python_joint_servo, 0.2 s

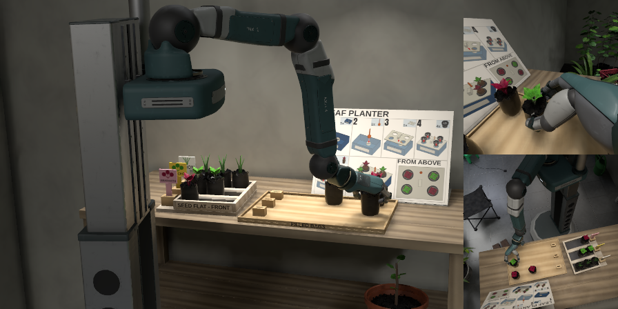R joints -36 88 87 -52 61, 527 389 63, 10 73 -68, 99 -14 0, 47, tips 16 15 125, 21 77 125, 4 77 125. Torso joints 865. Base. Camera 363 -1516 634, -12 97 -22, 99 11 -4
arm.servo_j([-0.633, 1.532, 1.513, -0.899, 1.063])
arm.gripper.move(0.047)
arm.move_thumb(0.016, 0.015, 0.125)
arm.move_index(0.021, 0.077, 0.125)
arm.move_middle(0.004, 0.077, 0.125)
torso.move(0.865)
base.move(0.000, 0.000, 0.000)

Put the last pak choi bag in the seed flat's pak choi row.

arm.servo_j([-0.636, 1.490, 1.559, -0.905, 1.065])
arm.gripper.move(0.031)
arm.move_thumb(0.016, 0.021, 0.124)
arm.move_index(0.020, 0.071, 0.125)
arm.move_middle(0.004, 0.074, 0.125)
